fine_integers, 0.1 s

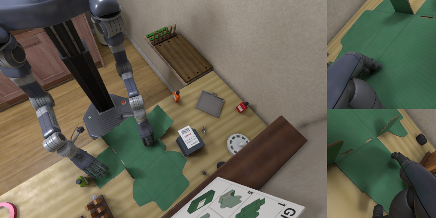R 500 -150 19, 0 1 -100, 89 46 0, 96, tips 17 21 106, 27 143 96, 4 153 102, -18 145 98, -38 123 85. L 507 148 13, 4 0 -100, -99 13 -4, 96, tips 14 14 122, 20 -100 126, 3 -108 124, -12 -104 122, -28 -102 104. Base. Camera 755 65 953, -34 27 -90, 49 87 7
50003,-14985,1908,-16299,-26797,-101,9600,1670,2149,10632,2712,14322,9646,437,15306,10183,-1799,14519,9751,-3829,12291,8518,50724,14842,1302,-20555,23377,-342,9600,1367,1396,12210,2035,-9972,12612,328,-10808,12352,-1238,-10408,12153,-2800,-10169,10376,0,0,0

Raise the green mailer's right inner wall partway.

50134,-14891,1108,-16265,-26858,-71,9600,1617,2183,10641,2665,14281,9724,438,15298,10253,-1802,14519,9752,-3827,12292,8519,50000,14840,-1360,-20678,23649,23,8807,1467,-204,12610,2035,-9672,12612,425,-9899,12556,-1233,-10426,12149,-2835,-10327,10345,0,3,0
